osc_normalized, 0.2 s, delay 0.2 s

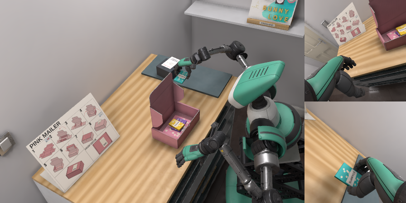R 548 -265 1000, 13 -4 -99, 94 -32 14, 51, tips 15 13 124, 21 78 125, 4 78 125, -13 77 122, -28 74 109. L 443 366 1017, 0 0 -100, -100 8 0, 77, tips 15 -1 125, 21 -93 126, 4 -93 125, -12 -93 121, -28 -95 107. Base. Camera 378 1180 2173, 18 -70 -69, -98 -17 -8

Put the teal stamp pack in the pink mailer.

[-0.154, 0.242, -0.014, 0.011, 0.031, 0.001, 0.25, 0.000, 0.000, 0.000, 0.000, 0.000, 0.000, 0.000, 0.000, 0.000, 0.000, 0.000, 0.000, 0.000, 0.000, 0.000, 0.000, 0.000, 0.000, 0.000, 0.000, 0.000, -0.61, 0.000, 0.000, 0.000, 0.000, 0.000, 0.000, 0.000, 0.000, 0.000, 0.000, 0.000, 0.000, 0.000, 0.000, 0.000, 0.000, 0.000, 0.000]
